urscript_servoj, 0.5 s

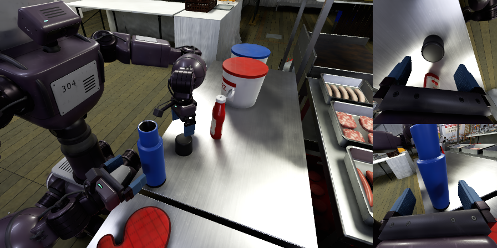R joints 10 49 -6 128 -63 40 -58, 481 -183 143, 32 95 -1, 95 -32 -2, 94. L joints 78 46 -57 113 -97 99 -53, 544 74 135, 1 -2 -100, -73 68 -2, 94. Torso joints 218. Camera 744 -447 606, -26 72 -65, 94 35 2
servoj([0.1729, 0.8557, -0.1073, 2.2287, -1.1055, 0.6999, -1.0080]) # right
rq_move(0) # right
servoj([1.3634, 0.8103, -0.9912, 1.9690, -1.6974, 1.7289, -0.9289]) # left
rq_move(0) # left
set_torso([0.218])

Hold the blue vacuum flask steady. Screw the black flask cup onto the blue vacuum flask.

servoj([0.1928, 0.8209, -0.1603, 2.2077, -1.1379, 0.6882, -1.0345]) # right
servoj([1.3440, 0.7772, -1.0387, 1.9322, -1.7532, 1.7119, -0.9583]) # left
